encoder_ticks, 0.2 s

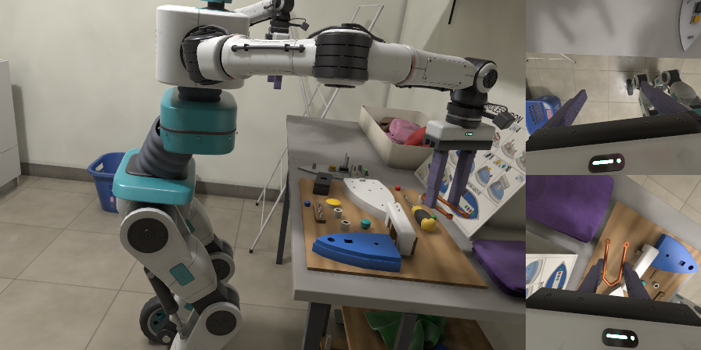R joints 103 51 -107 72 -81 86 -79, 544 -392 112, 1 -1 -100, -99 -15 0, 47. L joints 111 85 -84 128 -71 109 -133, 300 355 211, 0 0 -100, 0 -100 0, 128. Torso joints 301. Base. Camera 24 -1151 451, 16 92 -36, 99 -14 10
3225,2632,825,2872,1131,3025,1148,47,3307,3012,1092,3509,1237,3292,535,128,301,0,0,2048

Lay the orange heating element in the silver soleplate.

3226,2609,842,2943,1133,3029,1146,37,3307,3013,1093,3509,1238,3292,535,128,301,0,0,2048
